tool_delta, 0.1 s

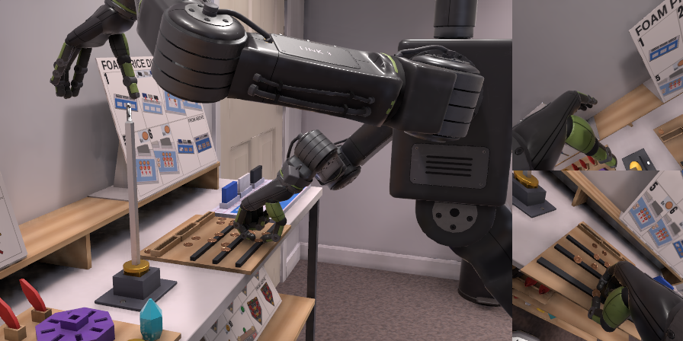R 7 384 1025, -2 100 1, -94 -2 34, 5, tips 18 32 106, 18 60 108, 7 43 71, -9 41 63, -21 39 57. L -253 71 889, 0 100 0, 95 0 -31, 96, tips 15 12 123, 21 -106 124, 4 -106 125, -13 -107 122, -28 -104 102. Base. Camera 395, 0 22 97, 100 -1 0

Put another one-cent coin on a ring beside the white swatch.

R500500501500500500495t500503499i501495498m500500498r499500497l501501498 L500500500500500500500 B500500500
